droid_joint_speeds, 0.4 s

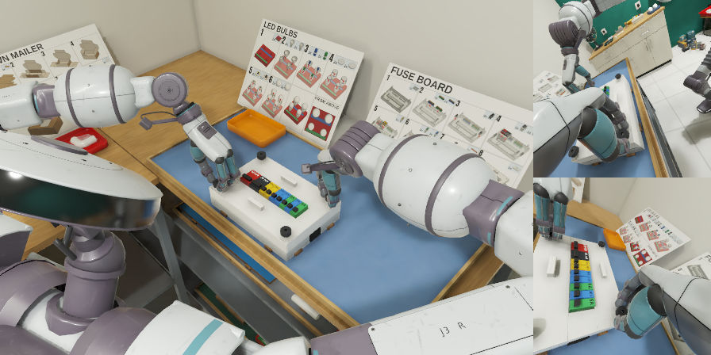R joints 148 56 -111 121 76 -51 40, 699 -142 94, 0 0 -100, 85 53 0, 15, tips 22 40 153, 34 75 154, 9 75 154. L joints 135 57 -97 113 121 -61 -49, 636 141 95, 2 0 -100, 11 99 0, 16, tips 21 -40 152, 33 -77 154, 9 -75 153. Torso joints 277. Camera -44 -398 824, 66 38 -65, 46 -89 -6

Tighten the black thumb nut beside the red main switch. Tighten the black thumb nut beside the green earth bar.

[0.01, -0.28, 0.02, 0.15, -0.51, -0.97, 1.89, 1.00, 0.000, 0.000, 0.000, 0.000, 0.000, 0.000, 0.000, 0.000, 0.000, -0.16, -0.42, 0.17, -0.45, 0.33, -1.06, -1.54, 0.99, 0.000, 0.000, 0.000, 0.000, 0.000, 0.000, 0.000, 0.000, 0.000, 0.000]
